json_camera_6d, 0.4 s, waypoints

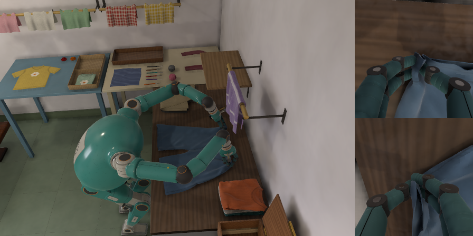R 312 260 1700, 31 70 64, -95 26 17, 0, tips 0 -5 146, 12 4 148, -12 7 148. L 299 53 1924, 50 64 59, 4 66 -75, 1, tips 0 14 145, 12 -4 146, -12 -4 146. Base. Camera 2170, -5 -74 -67
{"right": {"position": [0.312, 0.260, 1.700], "rotation": [0.051, 0.663, -0.747, -0.950, 0.263, 0.168], "gripper": 0.000, "thumb": [0.000, -0.005, 0.146], "index": [0.012, 0.004, 0.148], "middle": [-0.012, 0.007, 0.148]}, "left": {"position": [0.299, 0.053, 1.924], "rotation": [0.866, -0.398, -0.303, 0.041, 0.661, -0.750], "gripper": 0.001, "thumb": [0.000, 0.014, 0.145], "index": [0.012, -0.004, 0.146], "middle": [-0.012, -0.004, 0.146]}, "base": [0.000, 0.000, 0.000]}

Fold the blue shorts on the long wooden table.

{"right": {"position": [0.320, 0.272, 1.711], "rotation": [0.052, 0.661, -0.748, -0.960, 0.239, 0.145], "gripper": 0.000, "thumb": [0.000, 0.018, 0.132], "index": [0.012, -0.016, 0.137], "middle": [-0.012, -0.012, 0.138]}, "left": {"position": [0.313, 0.063, 1.935], "rotation": [0.897, -0.356, -0.264, 0.041, 0.661, -0.750], "gripper": 0.000, "thumb": [0.000, -0.007, 0.135], "index": [0.012, 0.011, 0.138], "middle": [-0.012, 0.012, 0.138]}, "base": [0.000, 0.000, 0.000]}
